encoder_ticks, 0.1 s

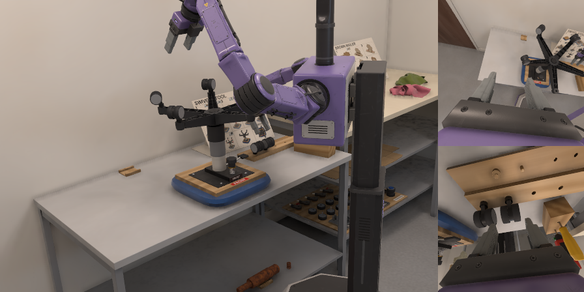R joints 74 64 82 60 67 123 -20, 419 -491 826, -50 28 -82, -50 -87 1, 59. L joints 135 69 100 93 -23 -127 -129, 449 333 1368, 54 -31 -79, -50 -87 0, 62. Torso joints 756. Base. Camera -206 1754 1600, 33 -88 -34, -94 -34 -6
2893,2775,2976,2727,2807,3450,1825,59,3585,2831,3190,3107,1785,602,578,62,756,0,0,2048

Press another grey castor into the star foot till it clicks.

2883,2771,2978,2722,2813,3434,1826,59,3585,2832,3190,3108,1785,602,578,62,756,0,0,2048
